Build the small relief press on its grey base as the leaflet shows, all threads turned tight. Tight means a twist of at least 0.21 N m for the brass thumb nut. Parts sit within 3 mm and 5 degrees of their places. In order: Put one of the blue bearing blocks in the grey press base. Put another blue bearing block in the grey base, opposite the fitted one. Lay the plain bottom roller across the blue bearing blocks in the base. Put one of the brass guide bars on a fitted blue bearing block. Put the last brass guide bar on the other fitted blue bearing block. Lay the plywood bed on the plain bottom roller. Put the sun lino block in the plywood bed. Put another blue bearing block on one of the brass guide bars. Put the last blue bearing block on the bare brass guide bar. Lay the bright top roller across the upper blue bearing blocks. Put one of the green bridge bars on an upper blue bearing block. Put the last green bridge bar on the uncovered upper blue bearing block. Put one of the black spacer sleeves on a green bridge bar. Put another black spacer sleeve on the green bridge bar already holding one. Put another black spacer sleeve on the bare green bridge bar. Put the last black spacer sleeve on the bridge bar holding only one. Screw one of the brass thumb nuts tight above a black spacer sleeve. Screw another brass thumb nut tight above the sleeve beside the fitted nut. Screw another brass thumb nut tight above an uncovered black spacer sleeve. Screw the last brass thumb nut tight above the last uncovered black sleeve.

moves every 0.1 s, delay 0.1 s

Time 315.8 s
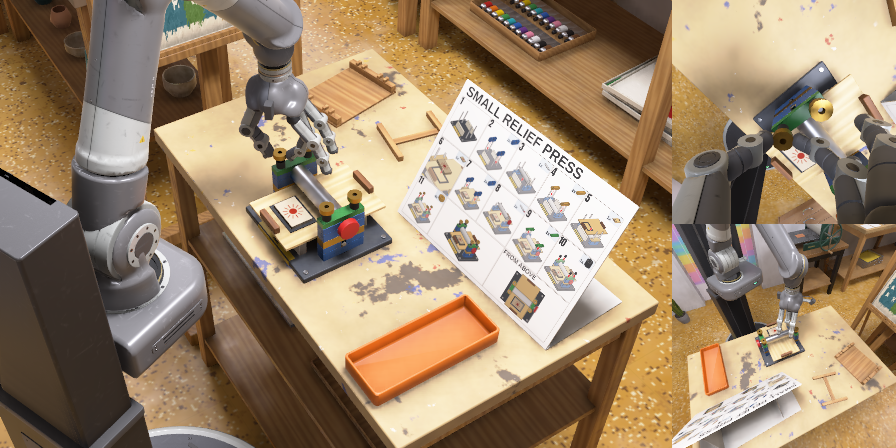C544 R474784589500600499592499462022t500475675i530595676m500520677r470595676e435651525

R500501500500551499500
R500501500500551500500
R500500500500551500500
R500500500500551500500
R500501500500551500500
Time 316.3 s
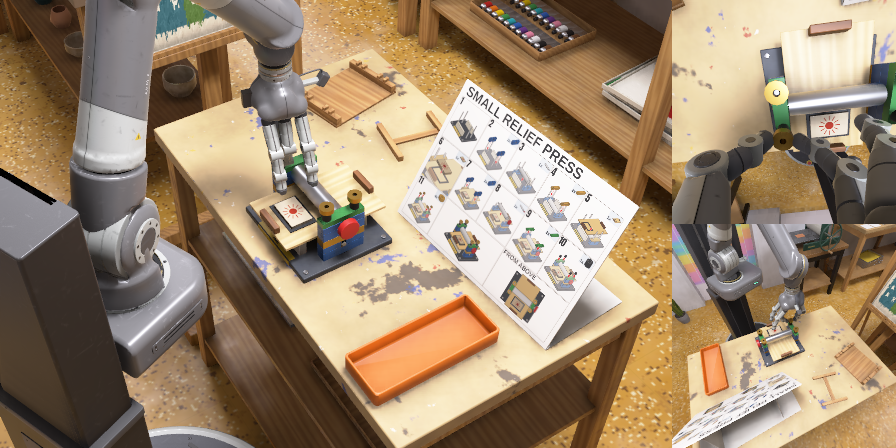C544 R474784589499600499518499402022t500475675i530595676m500520677r470595676e432651528

R500500500500551500500
R500500500500545500500t500505498m500492497e498500501
R500501500500530500500t500501500m500498500
R501500500500517500500t500499500m500501500
R500500500500511500500t500497500m500502500
